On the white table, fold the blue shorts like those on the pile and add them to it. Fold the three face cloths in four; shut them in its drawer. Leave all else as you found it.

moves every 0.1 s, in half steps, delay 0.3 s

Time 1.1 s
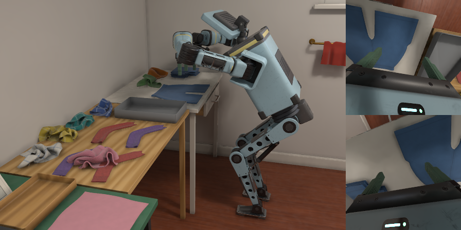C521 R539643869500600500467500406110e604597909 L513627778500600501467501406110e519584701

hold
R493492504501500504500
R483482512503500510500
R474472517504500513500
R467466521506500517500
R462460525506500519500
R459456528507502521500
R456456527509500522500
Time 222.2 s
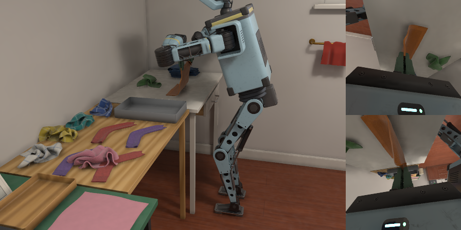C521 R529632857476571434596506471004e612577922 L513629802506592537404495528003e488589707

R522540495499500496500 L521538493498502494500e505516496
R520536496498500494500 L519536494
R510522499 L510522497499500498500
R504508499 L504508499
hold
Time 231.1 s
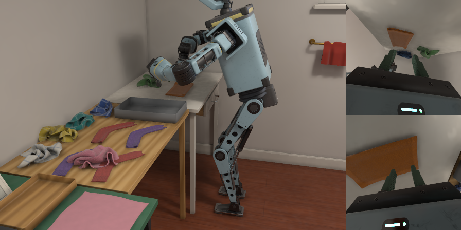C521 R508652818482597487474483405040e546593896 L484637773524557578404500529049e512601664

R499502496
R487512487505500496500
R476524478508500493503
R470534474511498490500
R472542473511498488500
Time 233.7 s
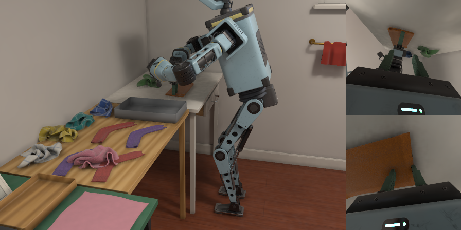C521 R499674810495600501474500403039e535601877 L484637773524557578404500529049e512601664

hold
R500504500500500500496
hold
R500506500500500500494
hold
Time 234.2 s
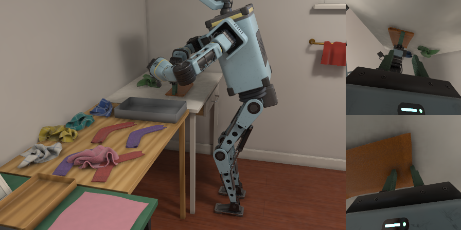C521 R499674810495600501474500403033e535601877 L484637773524557578404500529049e512601664

R500506500500500500494
hold
R503506501500500500494
hold
R500506500500500500493
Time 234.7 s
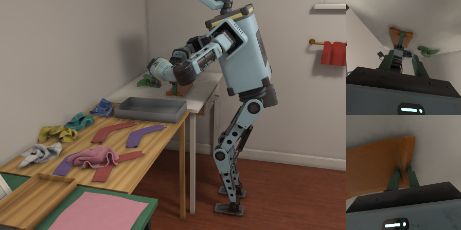C521 R499674810495600501474500403023e535601877 L484637773524557578404500529049e512601664

hold
R501506502500500500495
hold
R500506500502500499495
R500506500502500499495
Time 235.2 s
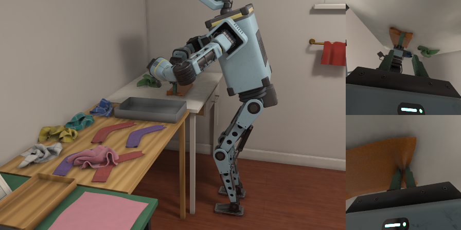C521 R499674810495600501474500403010e535601877 L484637773524557578404500529049e512601664

hold
hold
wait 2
R501490502502500499500
R501480504504500499500
R501474504506502498500
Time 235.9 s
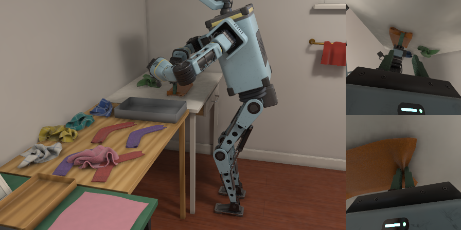C521 R499674810495600502474500403009e535601876 L484637773524557578404500529049e512601664

R501470504508502498500
R502468506508500498500
R503468510506500498500
R504466511 L500500500
R505466515498500501500
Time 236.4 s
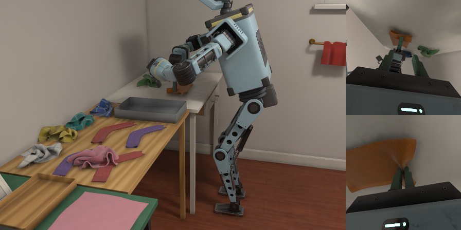C521 R500666811497600507474506404009e533598876 L484637773524557578404500529049e512601664

R507468521494500500500
R507468527494500500500
R508470531494500502500e519478540
R509472533492500502500
R511478532490500501500
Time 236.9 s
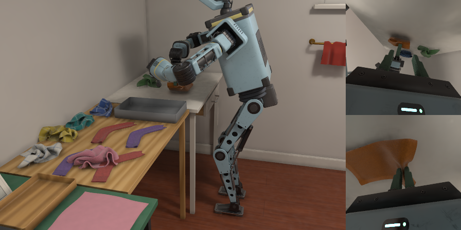C521 R501657816496600505474504404009e536593883 L484637773524557578404500529049e512601664

R509482533488500502500
R510486537487500504500
R510486537485498505500
R510488539482498504500
R510492539482500504500
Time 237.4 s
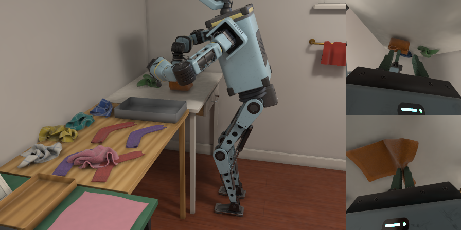C521 R504651826493600495474494404008e545590895 L484637773524557578404500529049e512601664

R512496536483500506500
R509498535483500506500
R509502533482500504500
R509504533480498504500
R508506531481498506500
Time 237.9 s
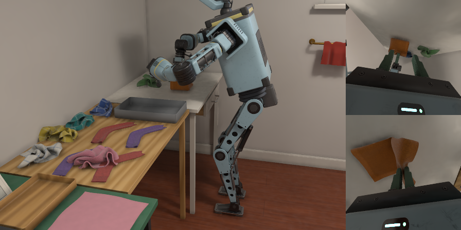C521 R506649836489597479475477406008e560590908 L484637773524557578404500529049e512601664

R507510529483500506500e548496524
R506512525482500504500
R506512523484500503500
R507514523487498504500
R506512519487498504500
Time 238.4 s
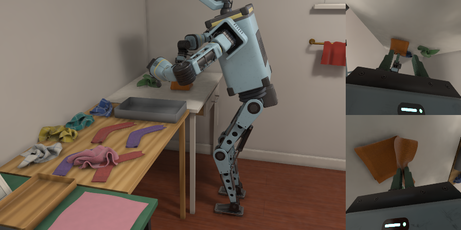C521 R509651844485592463477461411008e574590915 L484637773524557578404500529049e512601664

R502506512
hold
hold
hold
hold
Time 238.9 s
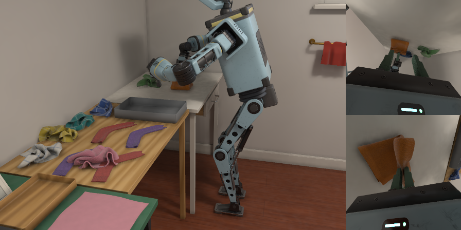C521 R510653848483588455479453414008e580590917 L484637773524557578404500529049e512601664

R504506505492500502500
R504514511485500505500
R503518516480500504500
R505520515478498505500
R506522517479498507500
R503522516479500507500
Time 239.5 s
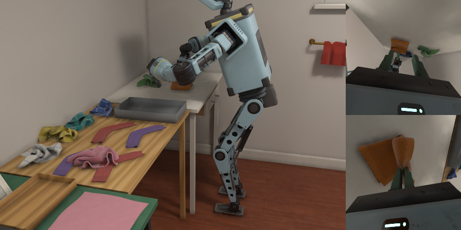C521 R510656850482583448480445419008e584592918 L484637773524557578404500529049e512601664

R502524514481500506500
R502526514483500506500
R504524511485500505500
R502520508489500504500
R501510504492500502500
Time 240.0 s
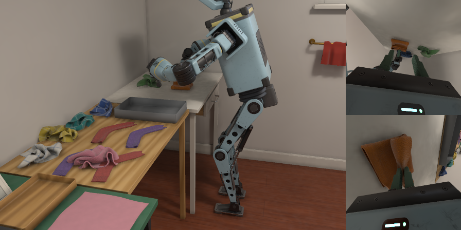C521 R512662854478571433484430430008e590596918 L484637773524557578404500529049e512601664

hold
hold
hold
R500498500500498500506
R499496503502498499521
R499496503
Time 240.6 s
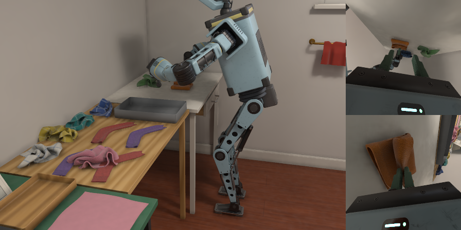C521 R512665856477567429486426435008e592598917 L484637773524557578404500529049e512601664

R501496504500500500503
R504496511
R504494518500500500503
R505492522
R507490523
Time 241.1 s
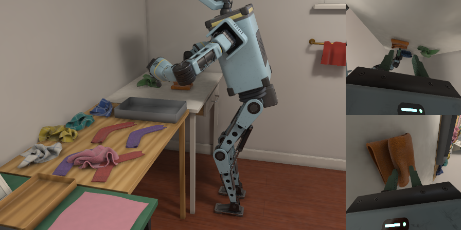C521 R512664857477567430486426434031e592597918 L484637773524557578404500529049e512601664

R507486523502500499500
R506484523506500498500
R505480522508500498500
R507480521508500498503
R506478517506500498500
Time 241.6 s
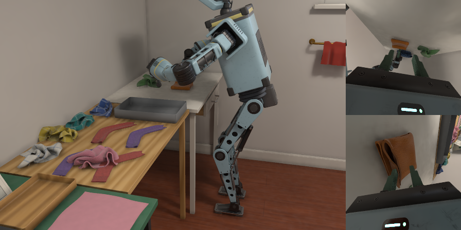C521 R514661863478569431486428432034e595594919 L484637773524557578404500529049e512601664

R505476515506500498500e506476506
R504478513506500498500
R503480510506500498500
R502490506
hold
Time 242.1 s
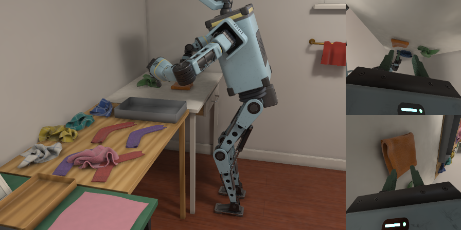C521 R515654868479573435485432428037e597589921 L484637773524557578404500529049e512601664

hold
hold
R491490499507502502500
R482480497516502503500
R476474497520502504500
R473472496522502503500
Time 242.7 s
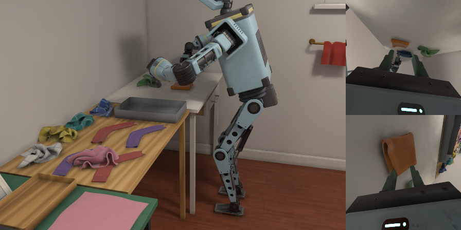C521 R515653869479575437484434427037e597587921 L484637773524557578404500529049e512601664

R469472495525502505500
R463474495527502504500
R458478495528502503500
R454480494529502505500
R451488493527504506500
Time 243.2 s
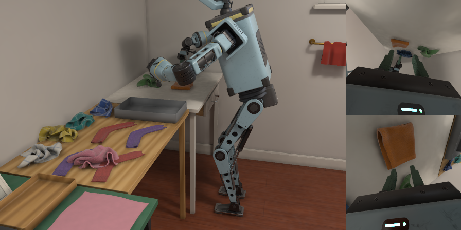C521 R508646868475585454485450415037e591585921 L484637773524557578404500529049e512601664

R447494492527504504500
R442498489523502501500
R439498488519502500500
R435500488517504501500e429496468
R432500486517504501500
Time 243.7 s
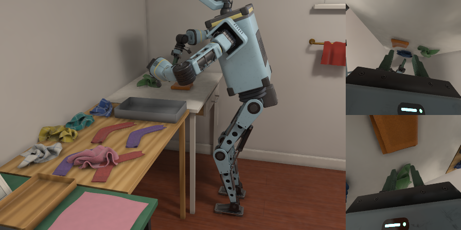C521 R494642866470593478484473405037e574586916 L484637773524557578404500529049e512601664

R432498484517502501500
R432500484517502501500
R432498486515502501500
R437498487513502500500
R441498488513502500500
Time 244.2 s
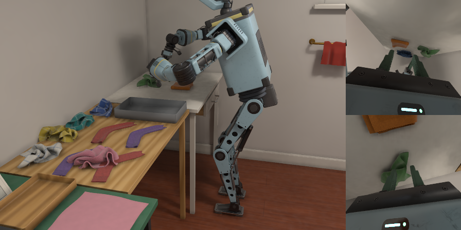C521 R475642862470595495482489402037e555586906 L484637773524557578404500529049e512601664

R448498490511502501500
R470500493
R491500499503502501500
hold
hold
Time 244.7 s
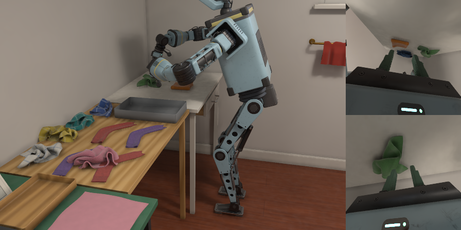C521 R459642859470595506480500402037e542585894 L484637773524557578404500529049e512601664

R478506505501506504500
R454510509502512508500e480500477
R445516512504518511500e475502468
R442518515504520513497
R442524517505522515500
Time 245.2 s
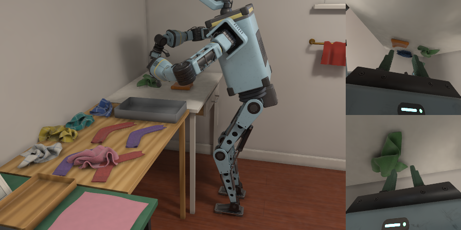C521 R456643860468594508476500403037e540585892 L484637773524557578404500529049e512601664

R445532518505524515500
R447536519505522515500
R451540518507522515500
R458548520506518511500
R464554520502512508500
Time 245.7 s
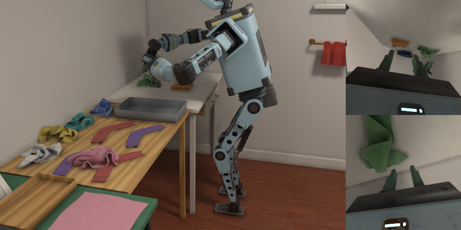C521 R440649864460589520457500410037e533589880 L484637773524557578404500529049e512601664

R476556516502508506500
R489556510503506503500
R497552503
R500544500501502502500
R500526500
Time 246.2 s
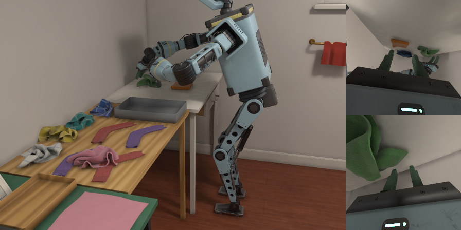C521 R431663869456585528446500416034e528596865 L484637773524557578404500529049e512601664

hold
hold
hold
hold
R502504499500492500500
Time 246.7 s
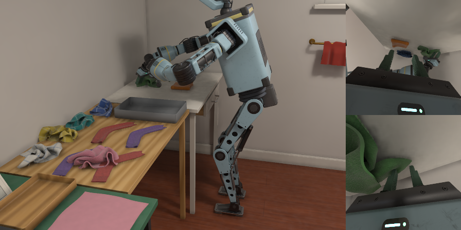C521 R431671869456585529445500417034e528599860 L484637773524557578404500529049e512601664

R502508499500484500497
R503510501500482500500
R504508499500482500500
hold
R500502500500496500500
hold
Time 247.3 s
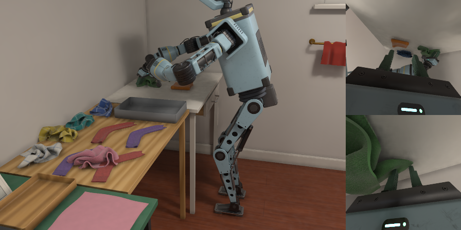C521 R432673869453585524455500410030e530601865 L484637773524557578404500529049e512601664

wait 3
R500502500
R500504500
hold
R500504500
R500506500
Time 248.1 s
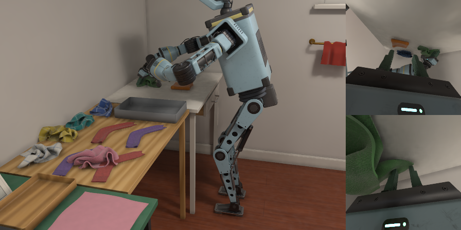C521 R432673869452585523457500410030e530601865 L484637773524557578404500529049e512601664

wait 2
R500506500
R500506500500500500495
hold
R500506500
hold
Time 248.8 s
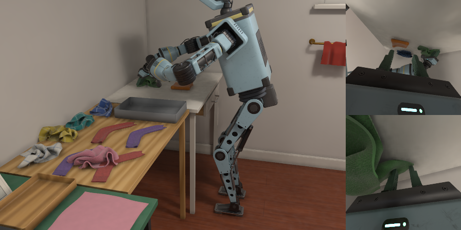C521 R432673869452585523457500410030e530601865 L484637773524557578404500529049e512601664

R500506500497500499496
hold
hold
hold
hold
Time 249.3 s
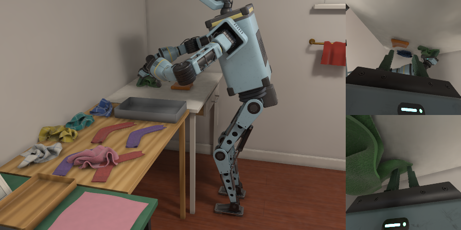C521 R432673869452585523457500410022e530601865 L484637773524557578404500529049e512601664

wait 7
R499508498
R499506498
hold
hold
hold
hold
R499506498500500500495
hold
hold
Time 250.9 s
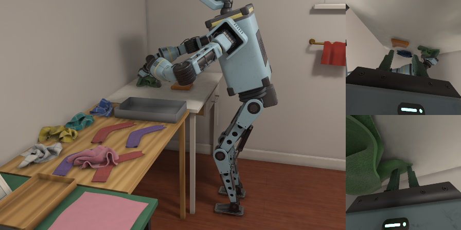C521 R432673869452585523457500410022e530601864 L484637773524557578404500529049e512601664

hold
R499508498498500501496
R499506498
R499506498498500501497
hold
R501506497497498499497
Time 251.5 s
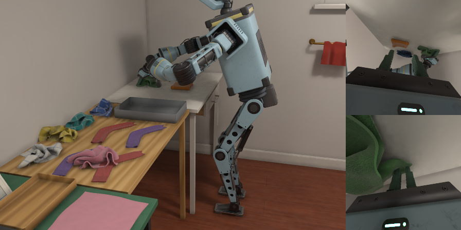C521 R432673869452585524456501410014e530601864 L484637773524557578404500529049e512601664

hold
R499506498500500500504
hold
R502508499500500500497
hold
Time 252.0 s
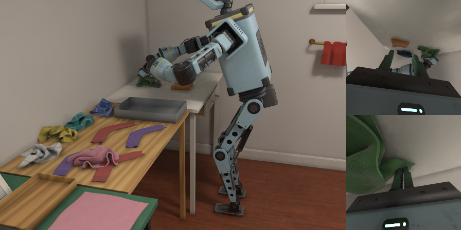C521 R432673869452585523457500410006e530601865 L484637773524557578404500529049e512601664

R499506498497500499500
R499506498497500499504
R501508497499500498495
hold
hold
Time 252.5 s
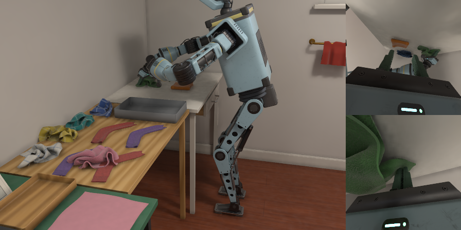C521 R432673869452585523457500410003e530601864 L484637773524557578404500529049e512601664

R499506498498500501500
hold
hold
hold
hold
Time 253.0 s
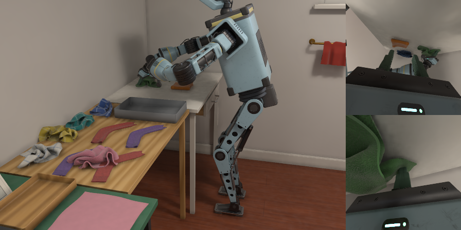C521 R432674869452585523457500410000e530601864 L484637773524557578404500529049e512601664

R500494500
R501488497500500500510
R499480498500500500507
R500474500500498500528
R502472499500496500500
R506476500500496500540
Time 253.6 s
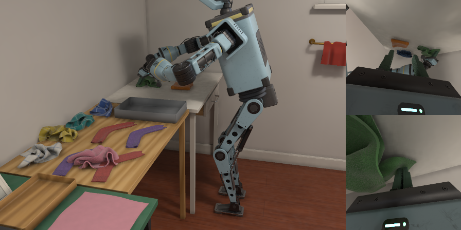C521 R432671869452585523457500410008e530600867 L484637773524557578404500529049e512601664

R506478500501496502529
R508480499501496502500
hold
hold
R500502500
